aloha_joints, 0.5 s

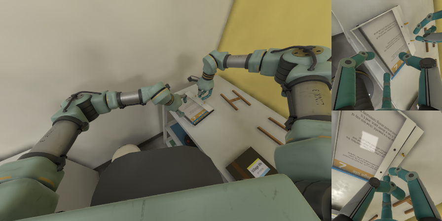R joints 100 40 -118 81 -103 83 -107, 571 -303 844, 1 -2 -100, 51 -86 2, 21, tips 0 29 102, 12 7 147, -12 7 147. L joints 74 10 -86 101 -147 73 15, 499 -153 857, 31 -53 -79, 40 -68 61, 63, tips 0 39 147, 35 -19 147, -34 -20 147. Torso joints 310. Base. Head -8 51. Camera 102 -12 1339, 62 -9 -78, -14 -99 0
[1.291, 0.173, -1.505, 1.764, -2.563, 1.270, 0.266, 0.44, 0.000, 0.039, 0.147, 0.035, -0.019, 0.147, -0.034, -0.020, 0.147, 1.748, 0.700, -2.066, 1.409, -1.805, 1.445, -1.871, 0.15, 0.000, 0.029, 0.102, 0.012, 0.007, 0.147, -0.012, 0.007, 0.147, 0.310, 0.000, 0.000, 0.000, -0.141, 0.889]

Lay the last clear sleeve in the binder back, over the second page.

[1.308, 0.156, -1.518, 1.741, -2.533, 1.295, 0.248, 0.45, 0.000, 0.040, 0.147, 0.034, -0.019, 0.147, -0.035, -0.019, 0.147, 1.726, 0.717, -2.036, 1.343, -1.716, 1.474, -1.989, 0.22, 0.000, -0.023, 0.145, 0.025, 0.015, 0.147, -0.026, 0.015, 0.147, 0.310, 0.000, 0.000, 0.000, -0.141, 0.889]
